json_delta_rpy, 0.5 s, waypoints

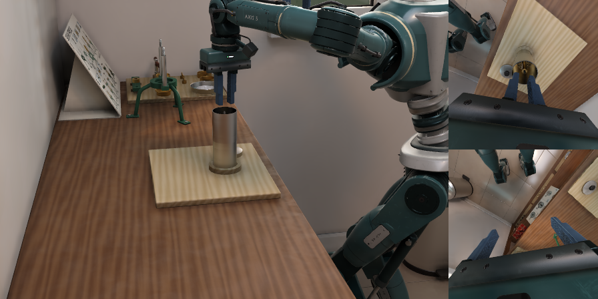R 350 36 1169, 0 0 -100, 0 100 0, 110. L 320 454 1040, 2 0 -100, 50 87 1, 19. Camera -435 1606 1456, 51 -78 -37, -84 -55 -1

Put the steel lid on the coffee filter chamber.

{"right": {"position": {"x": 0.3, "y": -0.2, "z": -0.3}}, "left": {"position": {"x": 29.6, "y": -64.8, "z": -14.5}, "rotation": {"roll": 0.5, "pitch": 0.5, "yaw": 0.0}}}
